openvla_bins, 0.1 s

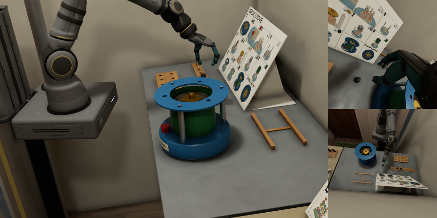R 151 -167 1475, 11 88 46, 94 5 -32, 35, tips 13 16 104, 20 63 105, 6 63 105. Base. Camera 734, -10 -88 -46

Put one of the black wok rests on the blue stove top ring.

129 131 129 128 128 128 109 128 128 128 128 128 128 128 128 128 128 128 128
